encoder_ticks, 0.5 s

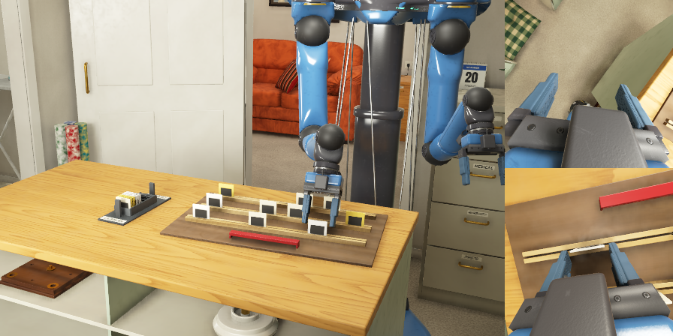R joints -20 19 94 -9 -88 19, 610 -61 52, 43 -1 -90, -1 -100 0, 62. L joints 21 -5 142 0 -109 0, 411 344 147, 45 17 -88, 36 -93 0, 94. Torso joints 698. Base. Camera 1997 205 629, -91 -30 -30, -31 95 1
1823,2263,3113,1947,1044,2263,62,2290,1995,3669,2051,804,2045,94,698,0,0,2048

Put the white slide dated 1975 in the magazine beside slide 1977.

1823,2264,3111,1947,1045,2263,44,2290,1995,3669,2051,804,2045,94,698,0,0,2048
